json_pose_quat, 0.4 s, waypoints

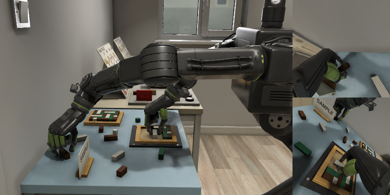R 381 12 28, 0 0 -100, 99 12 0, 3, tips 15 35 124, 16 61 125, 7 45 63, -10 42 56, -22 41 51. L 654 181 21, 0 0 -100, -70 -71 0, 20, tips 15 -22 124, 16 -71 126, 6 -43 74, -10 -40 66, -22 -39 60. Base. Camera 318 912 419, 10 -95 -28, -99 -11 1
{"right": {"position": [0.381, 0.012, 0.028], "rotation": [0.001, 0.664, 0.748, -0.002], "gripper": 0.003, "thumb": [0.015, 0.035, 0.124], "index": [0.016, 0.061, 0.125], "middle": [0.007, 0.045, 0.063], "ring": [-0.010, 0.042, 0.056], "little": [-0.022, 0.041, 0.051]}, "left": {"position": [0.654, 0.181, 0.021], "rotation": [0.002, 0.926, -0.379, -0.001], "gripper": 0.020, "thumb": [0.015, -0.022, 0.124], "index": [0.016, -0.071, 0.126], "middle": [0.006, -0.043, 0.074], "ring": [-0.010, -0.040, 0.066], "little": [-0.022, -0.039, 0.060]}, "base": [0.000, 0.000, 0.000]}

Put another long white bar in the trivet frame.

{"right": {"position": [0.382, 0.012, 0.028], "gripper": 0.000, "thumb": [0.015, 0.038, 0.123], "index": [0.016, 0.059, 0.124], "middle": [0.006, 0.045, 0.063], "ring": [-0.011, 0.042, 0.056], "little": [-0.021, 0.041, 0.051]}, "left": {"gripper": 0.013, "thumb": [0.015, -0.027, 0.124], "index": [0.016, -0.066, 0.126], "ring": [-0.010, -0.040, 0.065], "little": [-0.021, -0.039, 0.059]}}
